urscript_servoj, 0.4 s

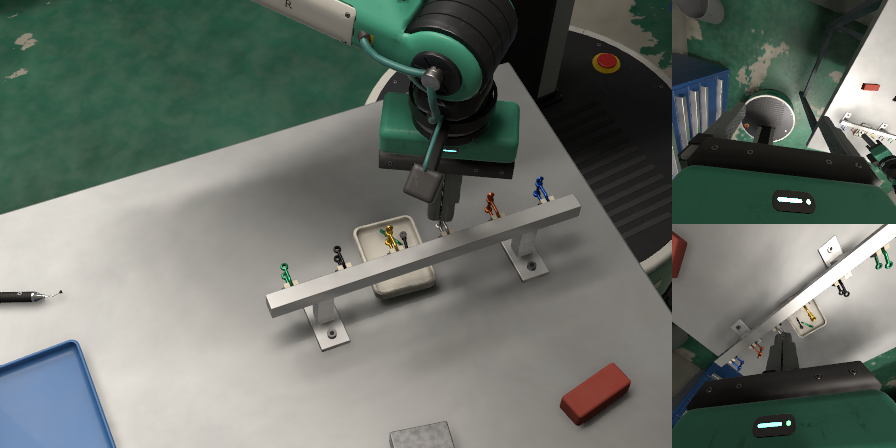R joints 18 95 -22 126 91 -83 -111, 399 -460 78, 0 0 -100, -57 -82 0, 0. L joints 115 5 -90 74 -66 99 -109, 574 -73 321, 0 0 -100, 0 -100 0, 110. Torso joints 538. Camera 884 -813 887, -51 26 -82, 47 88 -1
servoj([0.3087, 1.6541, -0.3868, 2.1996, 1.5849, -1.4568, -1.9329]) # right
rq_move(254) # right
servoj([2.0122, 0.0935, -1.5762, 1.2968, -1.1555, 1.7195, -1.9074]) # left
rq_move(0) # left
set_torso([0.538])

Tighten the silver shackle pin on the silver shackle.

servoj([0.3074, 1.6563, -0.3876, 2.1990, 1.5857, -1.4545, -1.0875]) # right
rq_move(255) # right
